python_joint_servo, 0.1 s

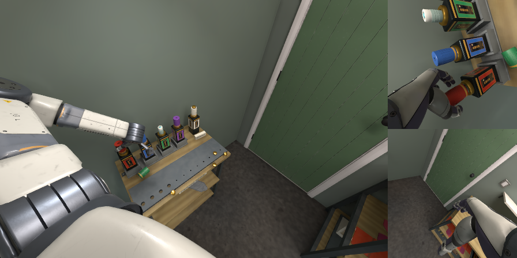R joints -1 142 -33 122 -32 7 163, 428 -456 391, 0 0 -100, 100 0 0, 96, tips 15 -12 123, 21 106 124, 4 106 125, -13 107 122, -28 104 102. L joints -21 101 -20 121 35 -81 58, 300 585 222, -52 59 -61, -85 -44 29, 57, tips 15 -11 124, 23 -83 126, 7 -83 125, -10 -40 66, -21 -39 59. Torso joints 849. Base. Head 32 44. Camera 120 44 765, 61 38 -69, 53 -85 0
right.servo_j([-0.026, 2.473, -0.582, 2.133, -0.566, 0.119, 2.850])
right.gripper.move(0.096)
right.move_thumb(0.015, -0.012, 0.123)
right.move_index(0.021, 0.106, 0.124)
right.move_middle(0.004, 0.106, 0.125)
right.move_ring(-0.013, 0.107, 0.122)
right.move_little(-0.028, 0.104, 0.102)
left.servo_j([-0.368, 1.760, -0.355, 2.113, 0.602, -1.414, 1.020])
left.gripper.move(0.057)
left.move_thumb(0.015, -0.011, 0.124)
left.move_index(0.023, -0.083, 0.126)
left.move_middle(0.007, -0.083, 0.125)
left.move_ring(-0.010, -0.040, 0.066)
left.move_little(-0.021, -0.039, 0.059)
torso.move(0.849)
base.move(0.000, 0.000, 0.000)
head.move(0.559, 0.768)

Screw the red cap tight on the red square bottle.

right.servo_j([-0.021, 2.475, -0.585, 2.136, -0.566, 0.119, 2.850])
left.servo_j([-0.143, 1.922, -0.592, 2.047, 0.919, -1.085, 1.143])
left.move_thumb(0.015, -0.010, 0.124)
left.move_little(-0.021, -0.039, 0.060)
